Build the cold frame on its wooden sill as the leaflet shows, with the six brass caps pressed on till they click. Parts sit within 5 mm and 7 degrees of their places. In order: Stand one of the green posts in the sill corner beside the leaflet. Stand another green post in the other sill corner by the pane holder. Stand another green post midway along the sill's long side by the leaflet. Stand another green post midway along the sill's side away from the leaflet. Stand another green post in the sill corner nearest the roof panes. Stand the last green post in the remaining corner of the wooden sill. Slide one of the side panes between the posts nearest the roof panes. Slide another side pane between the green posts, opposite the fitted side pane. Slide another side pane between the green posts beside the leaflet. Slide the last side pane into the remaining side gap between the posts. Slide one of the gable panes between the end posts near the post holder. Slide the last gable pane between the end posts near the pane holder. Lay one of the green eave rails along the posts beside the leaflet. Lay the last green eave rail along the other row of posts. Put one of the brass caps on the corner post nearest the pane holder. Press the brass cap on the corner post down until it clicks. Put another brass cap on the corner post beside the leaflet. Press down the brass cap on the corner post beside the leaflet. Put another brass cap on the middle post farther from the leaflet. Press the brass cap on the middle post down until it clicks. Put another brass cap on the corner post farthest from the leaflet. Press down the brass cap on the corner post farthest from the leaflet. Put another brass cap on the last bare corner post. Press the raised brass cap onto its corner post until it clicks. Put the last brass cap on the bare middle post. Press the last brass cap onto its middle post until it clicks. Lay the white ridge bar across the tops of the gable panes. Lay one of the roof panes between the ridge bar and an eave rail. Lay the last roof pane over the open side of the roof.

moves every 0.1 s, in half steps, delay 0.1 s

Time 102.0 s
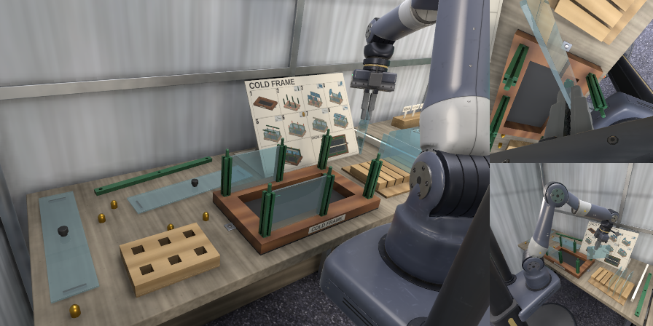C527 R590571471491596472595500468003e594481409

R446474491500538500500
R446474491500536500500
R448476491499536502500
R446476492499538502500
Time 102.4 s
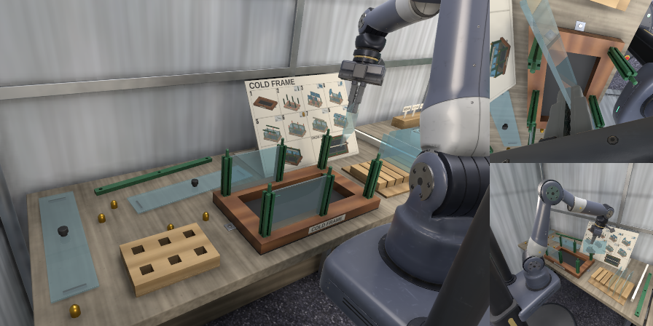C527 R578565469483596476582500443003e591478404

R446476492502538501500
R444476491502538501500
R434472489500536500500
R423472488500532500500
